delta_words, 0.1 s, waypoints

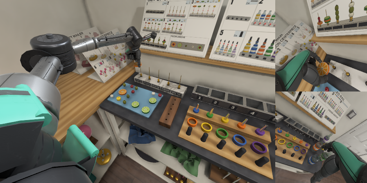R 384 234 88, 0 100 0, 65 0 76, 96, tips 15 -12 123, 21 106 124, 4 106 125, -13 107 122, -28 104 102. L -32 359 684, 7 100 2, 30 0 -96, 29, tips 15 -16 124, 15 -77 125, 6 -44 68, -10 -41 61, -22 -40 55. Base. Head 41 35. Camera 516, -6 66 75, 100 9 0

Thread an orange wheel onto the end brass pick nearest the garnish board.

R right 1 down 1 L right 9 away 17 close 14t500497500i500504500m500500500r500500500l500500500 B500500500 E497499
